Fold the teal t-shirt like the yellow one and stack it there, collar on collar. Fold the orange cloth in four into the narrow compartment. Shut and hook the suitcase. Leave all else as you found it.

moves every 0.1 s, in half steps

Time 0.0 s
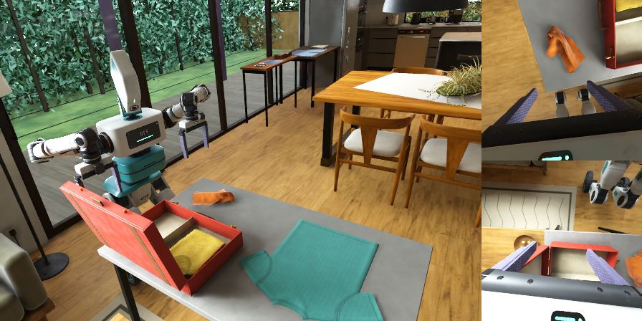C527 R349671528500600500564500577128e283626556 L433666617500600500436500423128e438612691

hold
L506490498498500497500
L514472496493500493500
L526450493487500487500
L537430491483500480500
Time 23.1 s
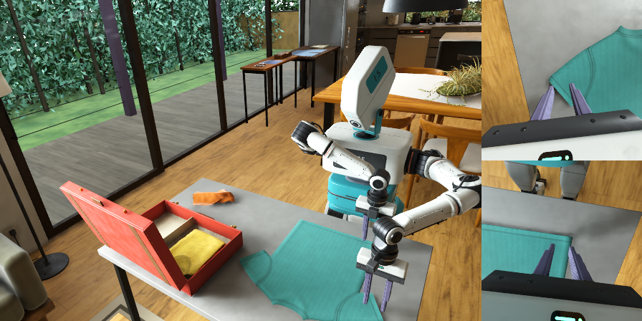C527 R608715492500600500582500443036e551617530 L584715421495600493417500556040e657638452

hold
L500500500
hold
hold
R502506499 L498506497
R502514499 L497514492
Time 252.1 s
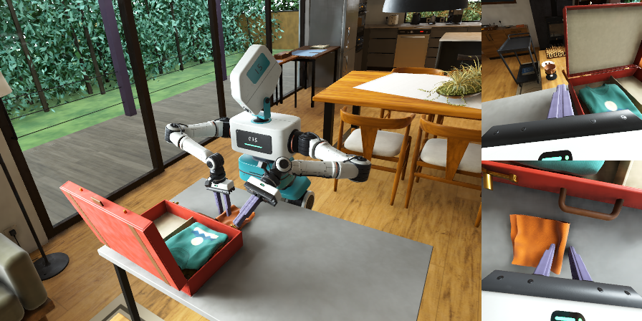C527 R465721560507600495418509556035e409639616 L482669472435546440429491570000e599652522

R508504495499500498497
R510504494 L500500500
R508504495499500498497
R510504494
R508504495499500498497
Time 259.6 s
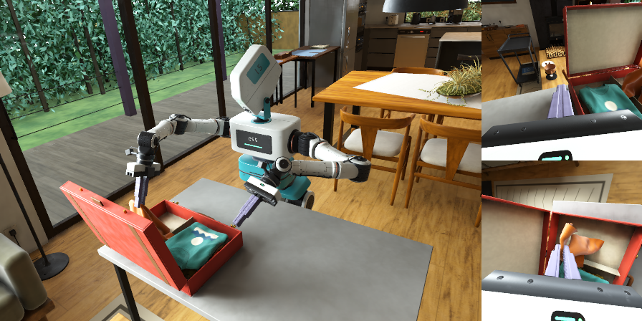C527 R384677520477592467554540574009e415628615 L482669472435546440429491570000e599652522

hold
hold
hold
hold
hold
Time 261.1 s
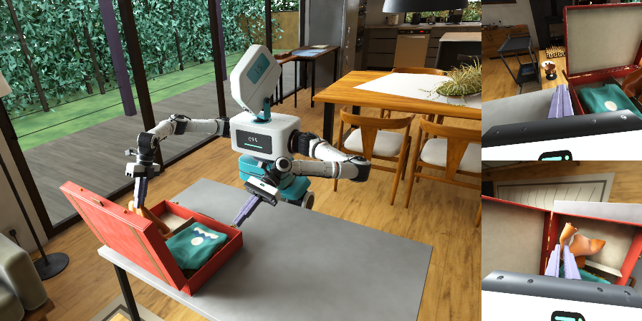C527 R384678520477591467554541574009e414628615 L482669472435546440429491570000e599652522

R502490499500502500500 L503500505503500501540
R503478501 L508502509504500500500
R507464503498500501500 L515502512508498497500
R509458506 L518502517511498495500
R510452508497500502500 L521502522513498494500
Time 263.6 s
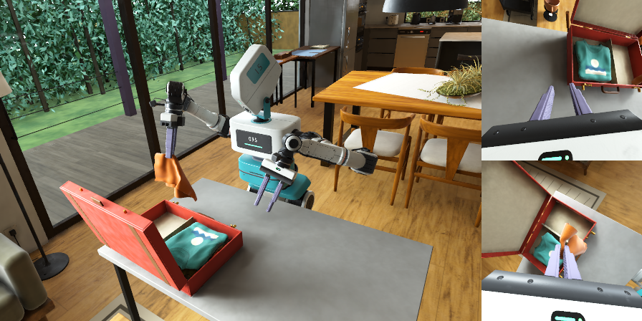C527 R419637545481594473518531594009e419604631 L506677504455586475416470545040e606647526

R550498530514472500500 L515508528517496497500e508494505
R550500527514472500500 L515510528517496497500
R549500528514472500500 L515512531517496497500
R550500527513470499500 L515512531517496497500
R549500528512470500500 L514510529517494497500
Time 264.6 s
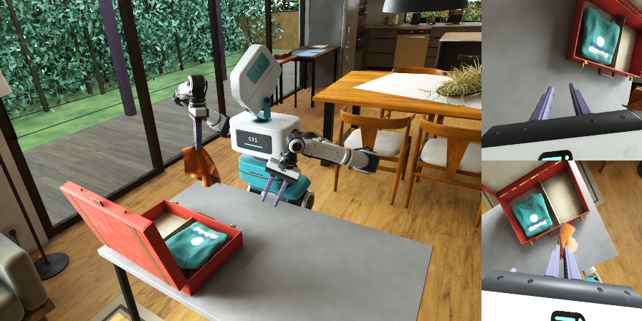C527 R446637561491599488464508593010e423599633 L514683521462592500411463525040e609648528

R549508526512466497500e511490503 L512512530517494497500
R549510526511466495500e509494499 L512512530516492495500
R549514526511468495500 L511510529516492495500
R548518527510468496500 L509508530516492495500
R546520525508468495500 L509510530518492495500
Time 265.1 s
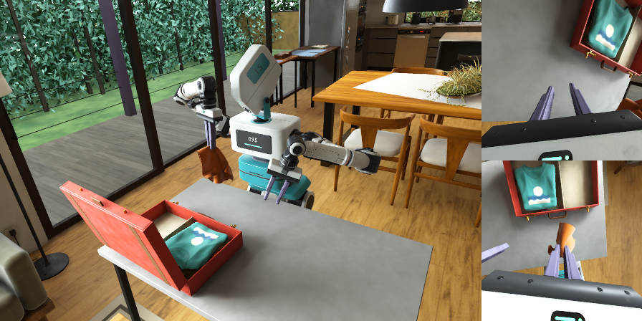C527 R459641569497600496437501578010e425598632 L517685529465593511408464513040e611648529

R545520523507472496500 L506510532518492495500
R544522522505476497500 L504510533516492495500
R543524523503482498500 L504510533516492495500
R539524520502486496500 L503510531516492495500
R532526518501490497500 L502508529516492495500
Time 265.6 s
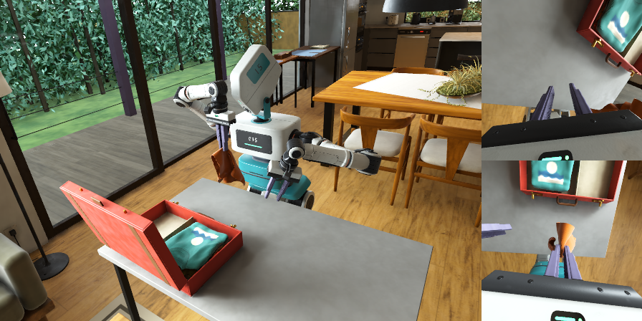C527 R471647575500600500422500562010e425600631 L518688538468592524406467500040e611649529

R526530515502494499500 L503508527514492496500
R519526512500496500500 L501506521510494496500
R514520508 L501504516508496497500
R507510503
hold
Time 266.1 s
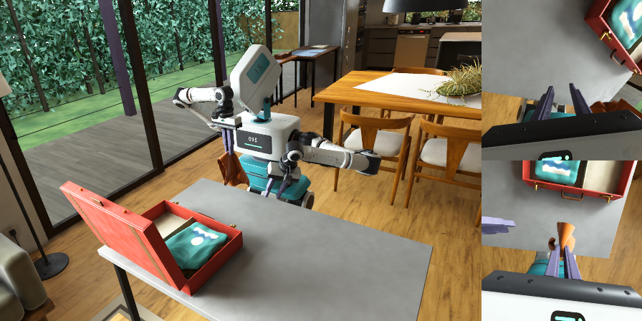C527 R476653578500600500420500560010e424600630 L518690543469590530405470492040e611650529

hold
hold
hold
hold
hold
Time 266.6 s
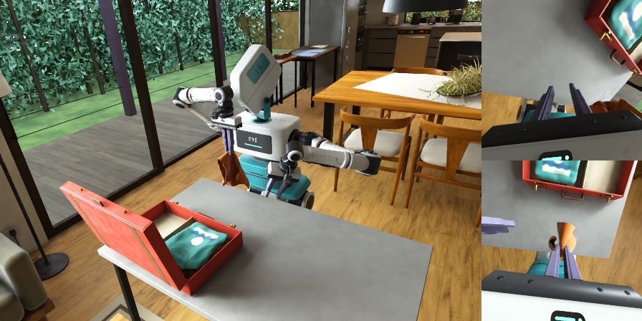C527 R476653578500600500420500560010e424600630 L518690543469590530405470492040e611650529

hold
hold
hold
hold
hold
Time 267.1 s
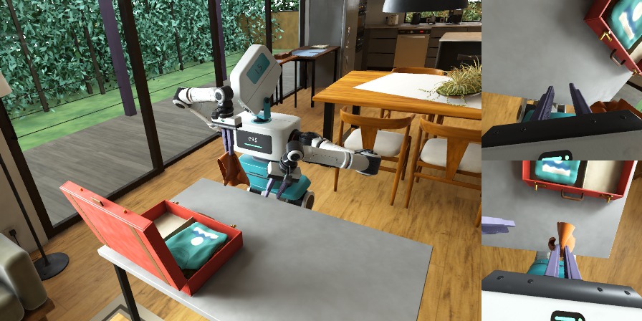C527 R476653578500600500420500560010e424600630 L518690543469590530405470492040e611650529

hold
hold
hold
hold
hold
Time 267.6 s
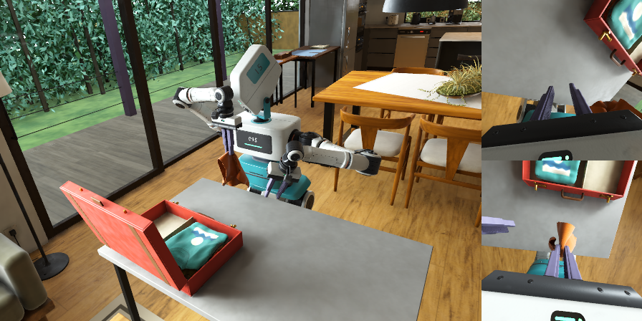C527 R476653578500600500420500560010e424600630 L518690543469590530405470492040e611650529

hold
hold
hold
hold
hold
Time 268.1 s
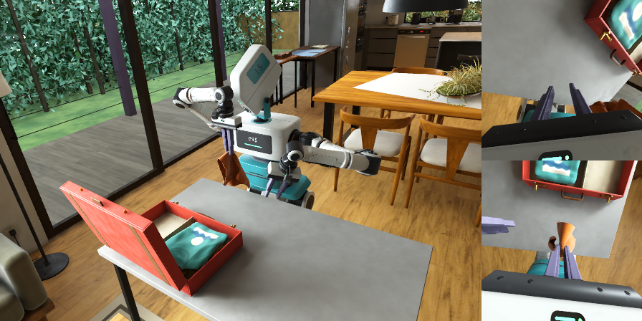C527 R476653578500600500420500560010e424600630 L518690543469590530405470492040e611650529

hold
hold
hold
hold
hold
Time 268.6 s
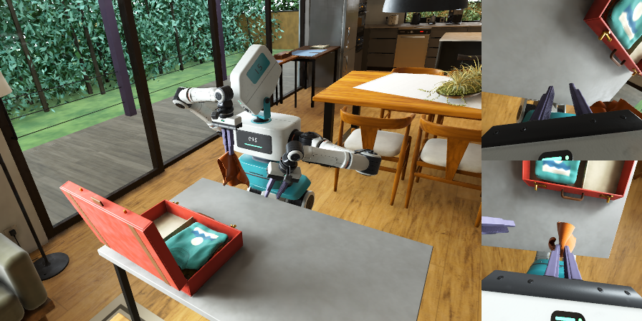C527 R476653578500600500420500560010e424600630 L518690543469590530405470492040e611650529

hold
hold
R497500499500494500500 L498498501503496501496
R494498499500488500500 L497496502507494503500
R492496498500484500500 L495492503508490505500
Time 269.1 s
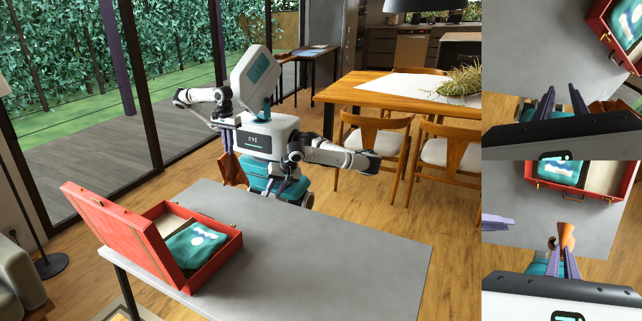C527 R475653578500600500416500555010e424601630 L518689543467589532406469488037e612650530

R490494499500480500500 L492490505509488506500
R487492499500476500500 L488488507513486509500
R485492498500472500500 L487488506515484509500
R487494499500472500500 L487486506515484509500
R487494499501472502500 L487486506517486508500
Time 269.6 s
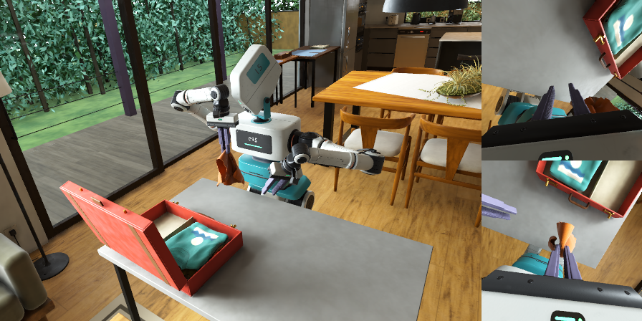C527 R471651577500600500405500533010e421603629 L514685545455581537411464471036e616651533

R487494499501472502500 L486488509517486508500
R487494499500472500500e494504502 L486488509517486508500
R487494499500472500500e498496508 L486488509517486508500
R489494497500472500500e502490511 L485488510517486508500
R491496496500472500500e502496506 L484488508519486507500
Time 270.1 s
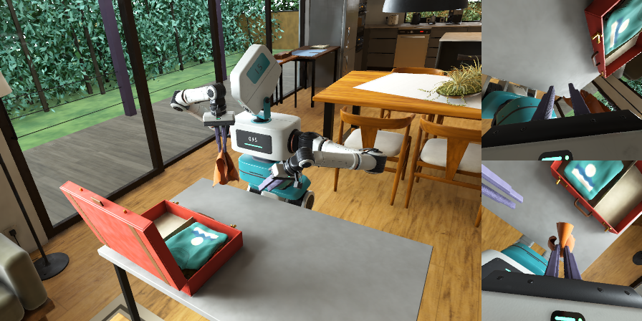C527 R468649577500600500400500506010e420603630 L510682547443571543419464453036e619652536

R491496496500472500500e498504501 L484488508519488507500
R491496496500472500500e499500503 L484488508519488507500
R492496495500472500500e502492506 L485488510519488507500
R493496497500472500500e501496502 L483488511519488507500
R493498497500472500500 L481488512520490506500
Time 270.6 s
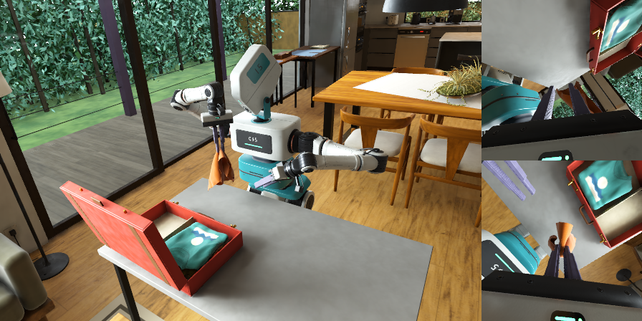C527 R466648576500600500402500478010e420603631 L506679550434558547428468438036e621653538

R492498495500472500500e501500502 L481488512520490506500
R494498494500472500500e506490506 L480488510520490506500
R495496496500474500500e504494502 L481488512520490506500
R495498496500474500500 L481490512521492508500
R494500494500472500500e500500500 L480490513521492508500
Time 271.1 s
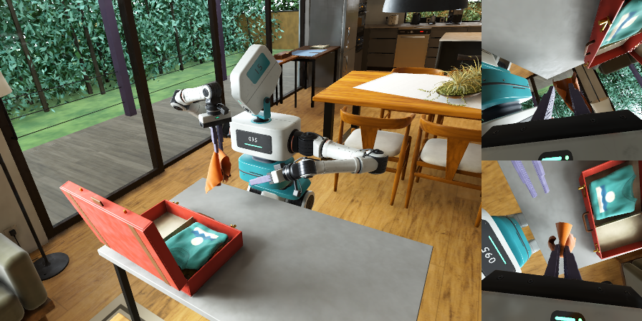C527 R464648574500600500412500453010e421603631 L500676553426544552436478427036e622654538

R495498496500472500500e506492506 L479490511520492506500
R495496496500472500500 L480488513522492505500
R494498494500472500500 L478488514522494505500
R495500496500472500500 L475490513522494505500
R496500498500472500500e502496503 L476490515522494505500
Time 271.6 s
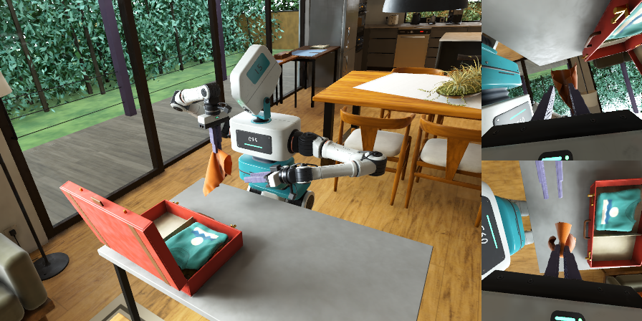C527 R463647573500600501428500431010e421604630 L494673556421529554442491419036e621655537

R498498497500474500500e508486509 L480492513520496506500
R498498497500478500500 L481492512518496505500
R497500495500482500500 L484494508514498503500
R498500497500488500500 L490496506511498503500
R500500500500494500500 L495498503
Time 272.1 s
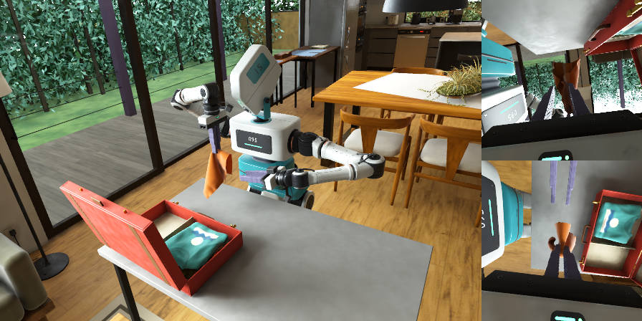C527 R462647572500600500441500420010e421603630 L490671559418518555444501417036e619657535

hold
hold
hold
hold
hold
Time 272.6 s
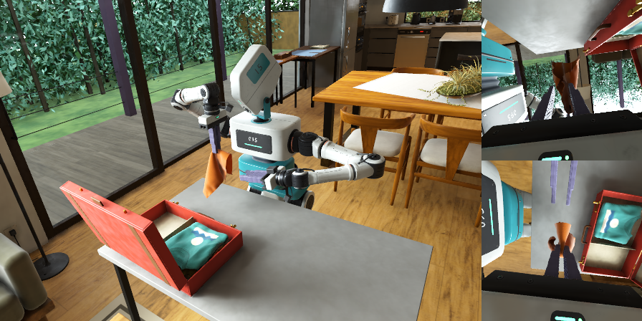C527 R462647572500600500441500419010e421603630 L489671559418518555444500417036e619657535

hold
hold
hold
hold
hold
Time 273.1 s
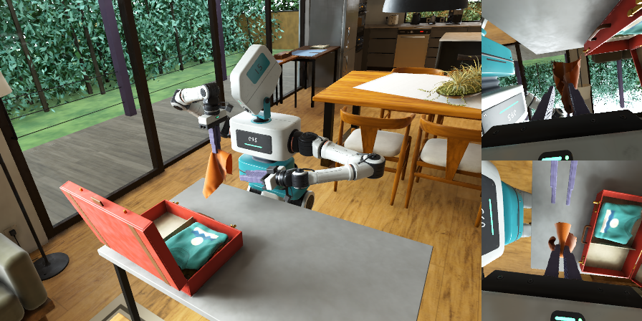C527 R462647572500600500441500419010e421603630 L490671559418518555444500417036e619657535

hold
hold
hold
hold
hold
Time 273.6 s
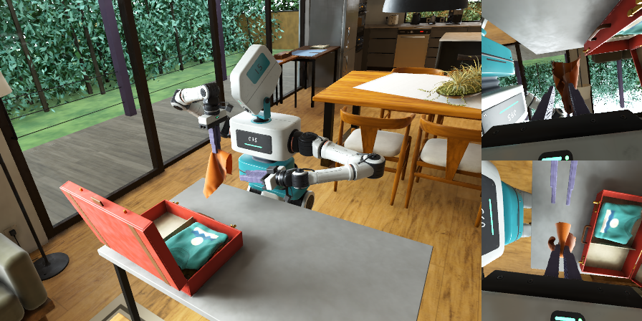C527 R462647572500600500441500419010e421603630 L490671559418518555444500417036e619657535

hold
hold
hold
hold
L495498503501502502494
L490498506
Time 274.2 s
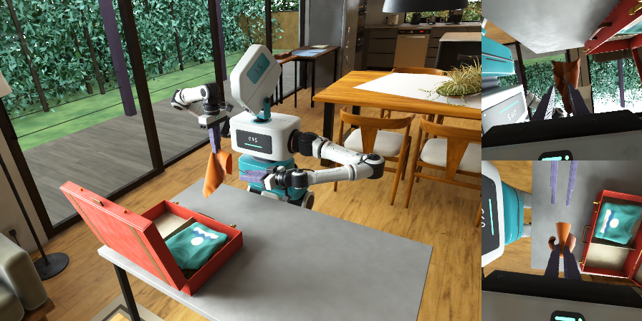C527 R462647572500600500441500419010e421603630 L489671560419517556443500418036e618657535

L485498510502500503494
L481496514502500503493
L476496518502500503500e482496483
L473496517503500505500e475502483
L473498517e472506482
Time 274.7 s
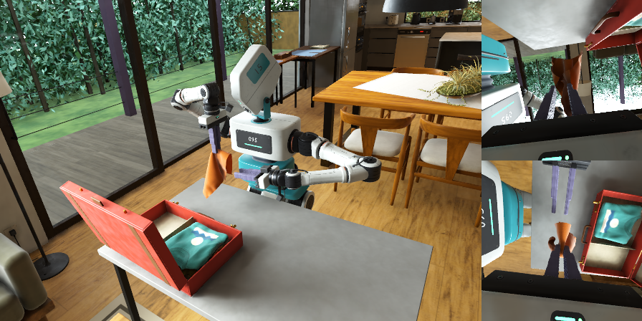C527 R462647572500600500441500419010e421603630 L482670564418513556443500418024e613657531

L474500519502500503500
L474498519502500503500
L474500519502500503500
L476500518502500503500
L479500516
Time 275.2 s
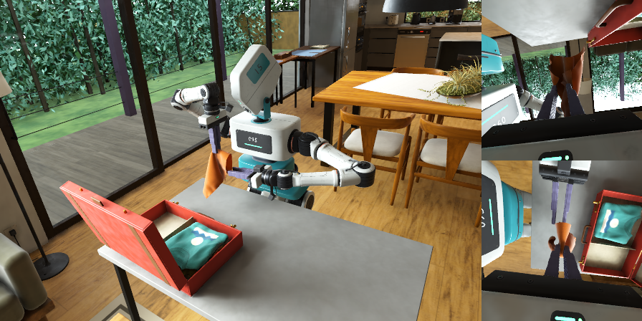C527 R462647572500600500441500419010e421603630 L475670569418509557443500418024e606660526

L483500511501500502500
L488502507
hold
L498500501
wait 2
L500500500500500500494
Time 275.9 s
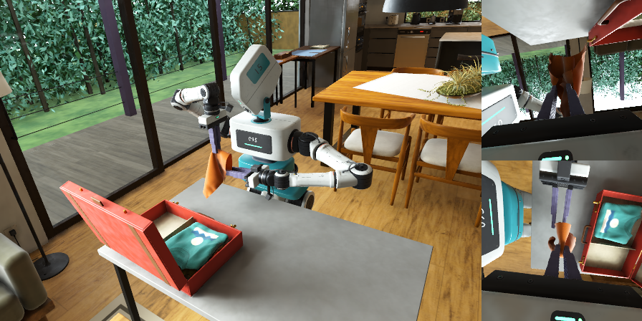C527 R462647572500600500441500419010e421603630 L473670570418509557443500418024e603661524

hold
L500500500500500500494
L500500500500500500494
hold
hold
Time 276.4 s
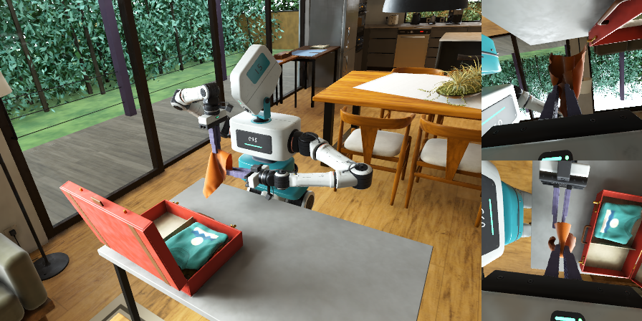C527 R462647572500600500441500419010e421603630 L473670570418509557443500418012e603661524

hold
L500500500500500500496
hold
L500500500500500500497
hold
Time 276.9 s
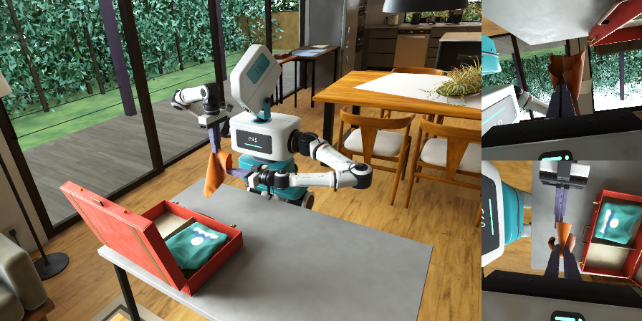C527 R462647572500600500441500419010e421603630 L473670570418509557443500418002e603661524

hold
hold
hold
L500500500500500500504
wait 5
R497496502499500498530 L504496495499500498500
R492490505497500495500 L509494492497498495500
R486486509496500493500 L514490489496498493500
R483484511493500493500 L518486487494500490500
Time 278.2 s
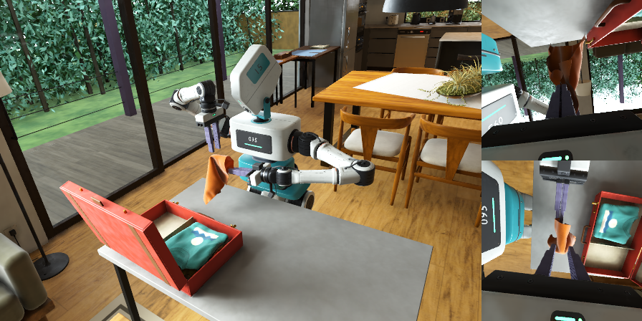C527 R460645574504600498441500419040e419603633 L475668568418514556444500417002e605658525

R481484514492500491500 L518482487491500489500
R479484516493500488500 L516480488490498488500
R478490514491500486500 L514480489490498485500
R478498514490500488500 L512480490490500485500
R477504517490498488500 L511476491489502486500
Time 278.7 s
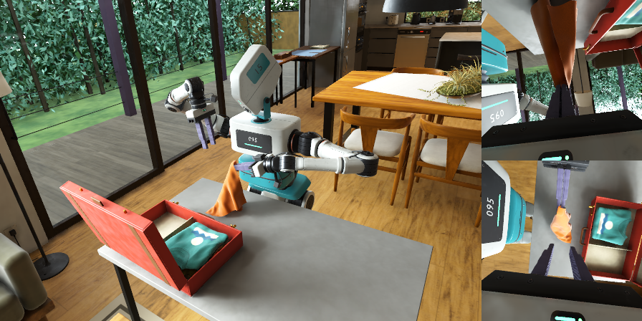C527 R454642578515598489441500419040e410608642 L480663565421530553444500417002e608650527

R476506518490498485500 L511474491489502486500
R474508519490500485500e467530549 L508476490489500483500
R474508519490500485500e471530551 L509476492489500483500
R476510518489500483500 L509474492488500484500e487464499
R476512515489500483500 L507472493488500484500e483458499
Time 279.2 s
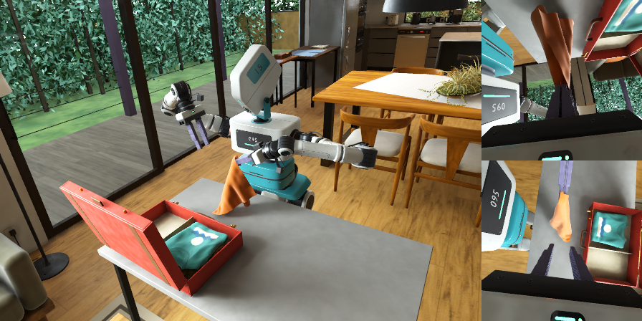C527 R447645582530593479442501419040e401617656 L482655562427547549444499417002e606641527

R477512517488498484500 L506472494489500483500
R479512516488498484500 L506474494489500483500
R481514512490500485500 L506474494487500482500
R485514510490500485500 L506472494487500482500
R490514506488498484500 L504472495489500483500
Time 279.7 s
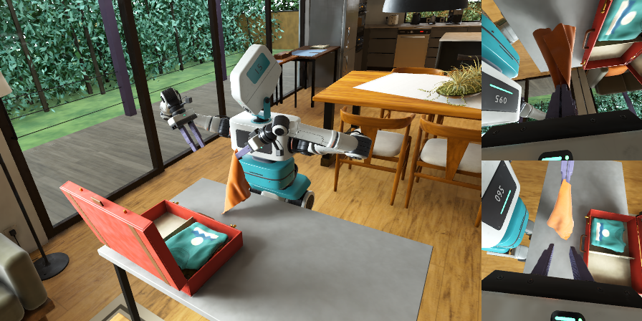C527 R442648586544584470443501418040e396628668 L484648561436564543444500417002e599630526

R494514506488498484500 L502474496489500483500
R495516503490500485500 L503474498488500484500
R495516503490500485500 L503474498488500484500
R497516502489500486500 L502474496489500483500
R497516502488500484500 L501474497489500483500
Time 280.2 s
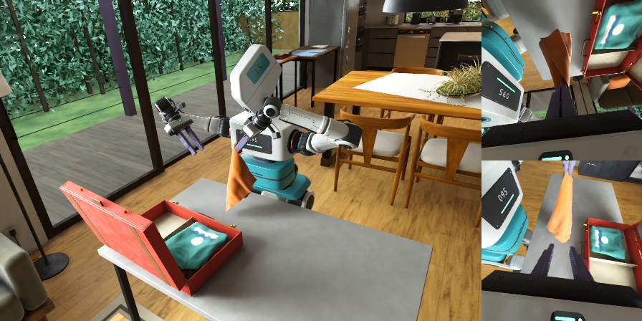C527 R441653587556573462443501418040e394638677 L485640560448578535444500417002e589619527

R497516502488500484500 L502474496488500484500
R498518504490500485500 L502472496488500484500
R498518501490500485500 L502472496488500484500
R498520501488498484500 L501474497488500484500e466458524
R497522502488498484500 L502474499489500483500
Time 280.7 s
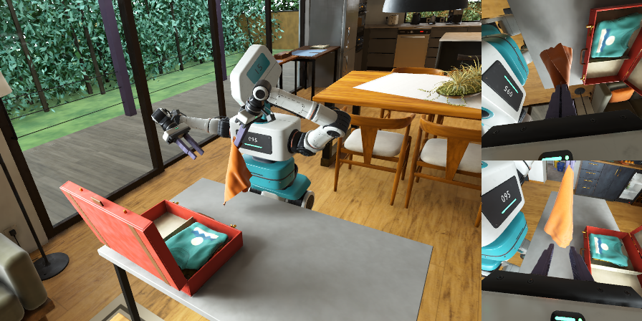C527 R440658587567559455444501417040e395646686 L486633559461589526444500417002e579608532

R497522502489500486500 L502472499489500483500
R498522501489500486500 L501474497488498484500
R498522501490500485500 L501474497488500484500
R498524501490500485500 L501472497488500484500
R498524501488500484500 L501472497488500484500
